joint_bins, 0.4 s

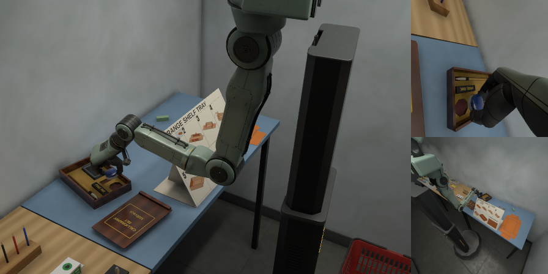R joints 4 3 100 -4 -68 -30, 594 -58 91, 2 -37 -93, 94 31 -11, 25, tips 20 26 148, 20 85 150, 8 54 76, -14 52 67. Torso joints 830. Base. Camera -181 1058 1093, 29 -79 -54, -94 -35 2

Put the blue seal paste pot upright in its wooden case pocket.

131 125 126 129 133 127 21 128 128 128 128 128 128 128 128 128 128 128 128 128 128 128 128
